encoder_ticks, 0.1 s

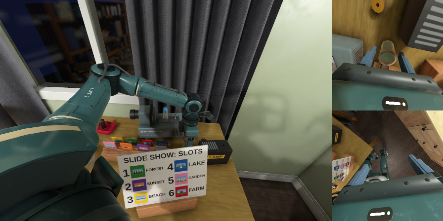R joints 159 49 -124 100 -46 105 -136, 354 -264 415, 0 0 -100, 0 -100 0, 110. L joints 99 50 -114 102 92 -72 3, 461 248 56, 0 0 -100, -73 -68 0, 62. Torso joints 337. Base. Head 41 34. Camera 96 58 504, 62 54 -56, 66 -75 0
3859,2604,633,3191,1526,3245,501,110,3170,2616,751,3205,3094,1233,2083,62,337,0,0,2048,2516,2438

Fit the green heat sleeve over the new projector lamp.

3859,2604,633,3191,1526,3245,501,110,3166,2616,750,3204,3090,1237,2084,62,337,0,0,2048,2515,2438
